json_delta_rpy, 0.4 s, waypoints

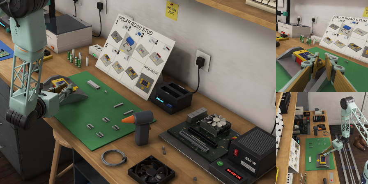R 535 -308 72, 85 50 -18, 51 -86 5, 22. Base. Camera -216 -1616 977, 57 63 -52, 76 -65 5

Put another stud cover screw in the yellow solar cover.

{"arm": {"position": {"x": 13.2, "y": -3.9, "z": 27.2}, "rotation": {"roll": -17.2, "pitch": -4.0, "yaw": 13.1}}, "base": {"forward": -0.1, "left": -0.1, "turn_left": 0.0}}
